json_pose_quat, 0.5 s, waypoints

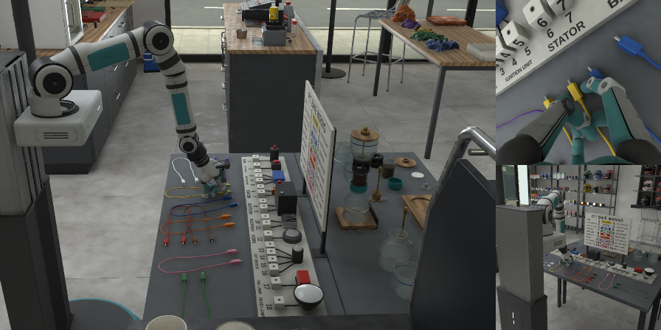R 595 203 12, 50 5 -86, -86 -8 -51, 38, tips 0 28 99, 19 -6 146, 16 21 108, -16 21 108, -19 -7 147. Base. Camera 561 -1636 1022, 6 90 -44, 100 -6 2
{"arm": {"position": [0.595, 0.203, 0.012], "rotation": [0.194, -0.712, 0.651, -0.175], "gripper": 0.038, "thumb": [0.000, 0.028, 0.099], "index": [0.019, -0.006, 0.146], "middle": [0.016, 0.021, 0.108], "ring": [-0.016, 0.021, 0.108], "little": [-0.019, -0.007, 0.147]}, "base": [0.000, 0.000, 0.000]}

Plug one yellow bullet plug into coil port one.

{"arm": {"position": [0.595, 0.204, 0.013], "rotation": [0.189, -0.714, 0.652, -0.172], "thumb": [0.000, 0.028, 0.100], "index": [0.022, -0.006, 0.148], "middle": [0.016, 0.022, 0.109], "ring": [-0.016, 0.022, 0.109], "little": [-0.019, -0.006, 0.147]}}
